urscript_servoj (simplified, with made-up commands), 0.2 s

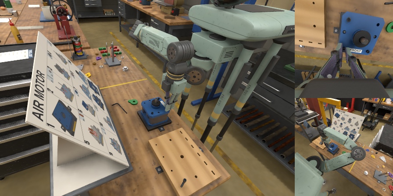R joints 51 112 -60 134 -54 94 -96, 479 125 81, 0 0 -100, 13 -99 0, 8. Torso joints 613. Base. Camera 812 504 524, -39 -66 -64, -89 46 7
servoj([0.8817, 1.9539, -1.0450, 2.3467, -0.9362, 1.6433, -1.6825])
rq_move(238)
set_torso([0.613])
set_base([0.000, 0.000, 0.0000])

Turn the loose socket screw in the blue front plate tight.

servoj([0.8778, 1.9690, -1.0553, 2.3407, -0.9334, 1.6299, -1.1377])
rq_move(244)
